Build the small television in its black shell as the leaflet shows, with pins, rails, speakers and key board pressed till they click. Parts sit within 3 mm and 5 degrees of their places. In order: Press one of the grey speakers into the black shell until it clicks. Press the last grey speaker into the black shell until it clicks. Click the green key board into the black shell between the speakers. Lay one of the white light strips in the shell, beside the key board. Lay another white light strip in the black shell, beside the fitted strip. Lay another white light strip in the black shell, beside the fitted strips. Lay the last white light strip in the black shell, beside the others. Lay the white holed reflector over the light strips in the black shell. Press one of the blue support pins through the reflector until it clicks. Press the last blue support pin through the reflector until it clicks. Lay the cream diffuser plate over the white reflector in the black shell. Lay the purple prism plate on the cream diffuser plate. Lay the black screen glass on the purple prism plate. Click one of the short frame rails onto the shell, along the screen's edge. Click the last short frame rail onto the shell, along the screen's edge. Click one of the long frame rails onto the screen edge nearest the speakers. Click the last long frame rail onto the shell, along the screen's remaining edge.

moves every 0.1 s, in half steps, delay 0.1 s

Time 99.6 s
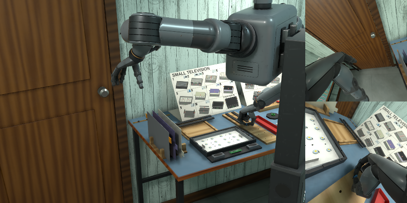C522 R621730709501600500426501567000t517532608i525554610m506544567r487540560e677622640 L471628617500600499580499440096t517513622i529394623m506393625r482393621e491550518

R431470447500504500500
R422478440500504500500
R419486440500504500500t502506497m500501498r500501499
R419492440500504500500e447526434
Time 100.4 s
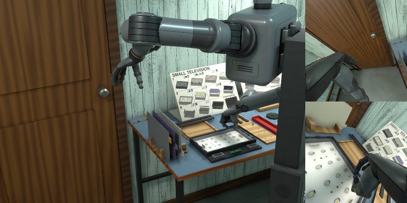C522 R591722684501600500430501571001t517532608i525554610m506545563r487542557e663631614 L471628617500600499580499440096t517513622i529394623m506393625r482393621e491550518

R423514437500504500500e463514486
R429520443500504500500e460514490
R439526451e462514496
R458528467e474512507
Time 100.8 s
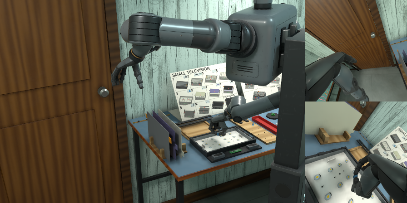C522 R574725671501600500432501574001t517532608i525554610m506545563r487542557e654634611 L471628617500600499580499440096t517513622i529394623m506393625r482393621e491550518

R478526483e488510515
R491516494e497506511
Re500502504
hold
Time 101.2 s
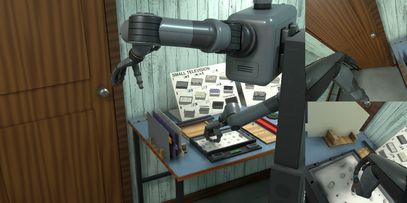C522 R568731666501600500432501574001t517532608i525554610m506545563r487542557e650636612 L471628617500600499580499440096t517513622i529394623m506393625r482393621e491550518

hold
R502506496500502500500e504500502
R506510494498502501500e503500505
R504512495e503500508
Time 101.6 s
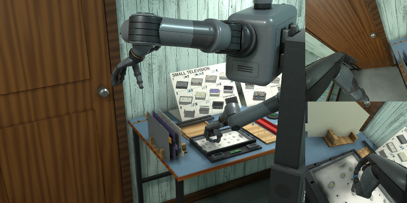C522 R568731666501600499433501574001t517532608i525554610m506545563r487542557e650636613 L471628617500600499580499440096t517513622i529394623m506393625r482393621e491550518

R503512498e503502512
R502512499e501504513
R503516498t502506498i499492495r500501499e501504513
R503518498e500504514
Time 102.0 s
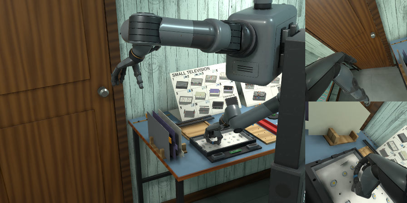C522 R568733666500600499433501574001t517533607i525554610m506545563r487542557e651637615 L471628617500600499580499440096t517513622i529394623m506393625r482393621e491550518

R503518498t502504499i500495497m500500501e499504513
R503518498t502504500m500499502r500499502e499502513
R503516498e500502512
Rm500500502r500499502e497502507
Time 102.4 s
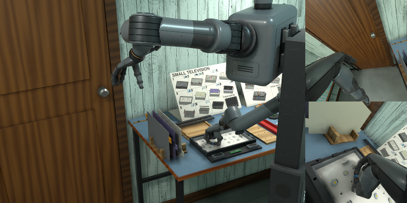C522 R568735666500600499433501574000t517533606i525553608m506544564r487542557e652637619 L471628617500600499580499440096t517513622i529394623m506393625r482393621e491550518

Rt501505500i500496499m500500502r500500502
R503512498e500502504
R503506498e506502510
R503502498e509500514
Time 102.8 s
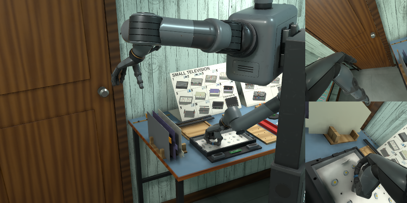C522 R568735666500600499433501574000t517533606i525554608m506544566r487542559e652637620 L471628617500600499580499440096t517513622i529394623m506393625r482393621e491550518

R503498498e507498512
Re504498507
hold
R502500499
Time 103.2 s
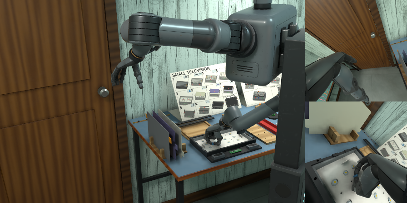C522 R568734665500600499433501574000t517534608i525554609m506544567r487542560e654637622 L471628617500600499580499440096t517513622i529394623m506393625r482393621e491550518

hold
hold
Rt500501499i500498499
Rt500499500i500501500e506500510
hold
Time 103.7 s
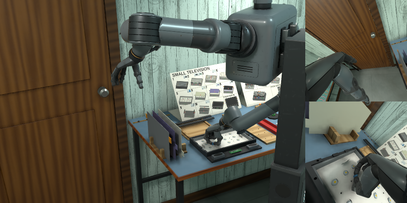C522 R568734665501600499433501574000t517534608i525554609m506544567r487542560e654637622 L471628617500600499580499440096t517513622i529394623m506393625r482393621e491550518

Rt500498500i500502500
Rt500497500i500503500
Rt500495500i500505500
Rt500492501i501511500m500500504r500499503
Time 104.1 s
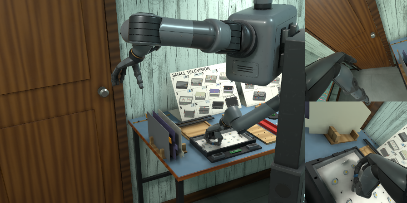C522 R569734665501600499433501574002t517532607i525557609m506544567r487542560e655637624 L471628617500600499580499440096t517513622i529394623m506393625r482393621e491550518

Rt500494500i501511499m500500506r500499505
Ri501508500m500500506r500499505
Ri500501500m500500504r500499504
Rt501502500i500498500
